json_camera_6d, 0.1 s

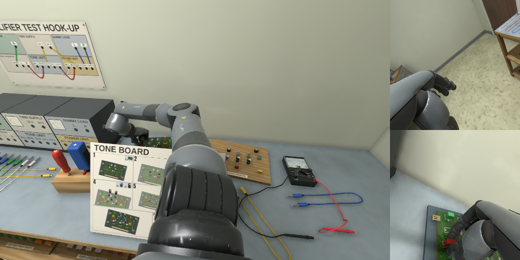R -280 75 885, 2 81 59, 45 -53 72, 0, tips 16 35 124, 24 57 125, 6 45 63, -14 43 56. L -531 337 -87, 0 81 58, 99 7 -10, 96, tips 17 13 122, 29 -106 123, 6 -107 125, -18 -107 121. Base. Head -83 35. Camera 608, 0 -81 -58
{"right": {"position": [-0.280, 0.075, 0.885], "rotation": [-0.893, -0.250, 0.375, 0.450, -0.533, 0.716], "gripper": 0.000, "thumb": [0.016, 0.035, 0.124], "index": [0.024, 0.057, 0.125], "middle": [0.006, 0.045, 0.063], "ring": [-0.014, 0.043, 0.056]}, "left": {"position": [-0.531, 0.337, -0.087], "rotation": [0.121, -0.576, 0.808, 0.993, 0.070, -0.098], "gripper": 0.096, "thumb": [0.017, 0.013, 0.122], "index": [0.029, -0.106, 0.123], "middle": [0.006, -0.107, 0.125], "ring": [-0.018, -0.107, 0.121]}, "base": [0.000, 0.000, 0.000], "head": [-1.450, 0.619]}

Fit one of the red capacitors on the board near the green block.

{"right": {"position": [-0.280, 0.075, 0.885], "rotation": [-0.893, -0.250, 0.375, 0.450, -0.533, 0.716], "gripper": 0.002, "thumb": [0.016, 0.032, 0.124], "index": [0.024, 0.060, 0.125], "middle": [0.006, 0.045, 0.063], "ring": [-0.013, 0.042, 0.056]}, "left": {"position": [-0.531, 0.337, -0.087], "rotation": [0.121, -0.576, 0.808, 0.993, 0.070, -0.098], "gripper": 0.096, "thumb": [0.017, 0.013, 0.122], "index": [0.029, -0.106, 0.123], "middle": [0.006, -0.107, 0.125], "ring": [-0.018, -0.107, 0.121]}, "base": [0.000, 0.000, 0.000], "head": [-1.447, 0.619]}
